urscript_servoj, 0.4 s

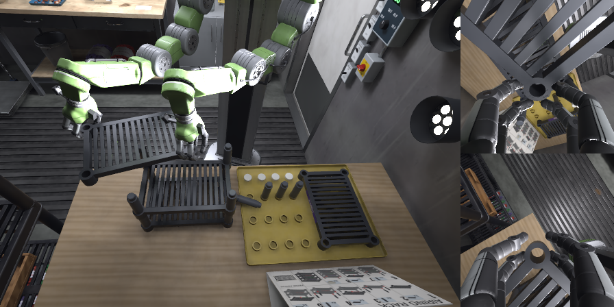R joints 14 41 34 41 98 146 -72, 627 -425 327, -6 -36 -93, -99 17 0, 27, tips 18 -22 147, 18 21 147, -18 25 147, -18 -25 147. L joints -26 41 47 24 53 -148 74, 610 -24 325, 2 13 -99, -99 17 0, 36, tips 18 26 147, 18 -26 147, -18 -13 144, -18 14 144. Torso joints 834. Base. Camera 1058 175 947, -61 -11 -79, -26 96 7
servoj([0.2361, 0.7128, 0.5978, 0.7091, 1.7090, 2.5522, -1.2601]) # right
rq_move(200) # right
set_thumb([0.018, -0.022, 0.147]) # right
set_index([0.018, 0.021, 0.147]) # right
set_middle([-0.018, 0.025, 0.147]) # right
set_ring([-0.018, -0.025, 0.147]) # right
servoj([-0.4483, 0.7123, 0.8126, 0.4121, 0.9181, -2.5831, 1.2831]) # left
rq_move(183) # left
set_thumb([0.018, 0.026, 0.147]) # left
set_index([0.018, -0.026, 0.147]) # left
set_middle([-0.018, -0.013, 0.144]) # left
set_ring([-0.018, 0.014, 0.144]) # left
set_torso([0.834])
set_base([0.000, 0.000, 0.0000])

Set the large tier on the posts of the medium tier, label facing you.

servoj([0.1450, 0.7005, 0.6447, 0.6768, 1.6734, 2.7158, -1.2166]) # right
set_index([0.018, 0.022, 0.147]) # right
set_middle([-0.018, -0.013, 0.129]) # right
set_ring([-0.018, 0.013, 0.129]) # right
servoj([-0.3580, 0.7329, 0.7433, 0.4612, 0.7682, -2.5658, 1.0724]) # left
rq_move(214) # left
set_thumb([0.018, 0.016, 0.145]) # left
set_index([0.018, -0.013, 0.143]) # left
set_torso([0.835])
set_base([0.000, 0.000, 0.0002])
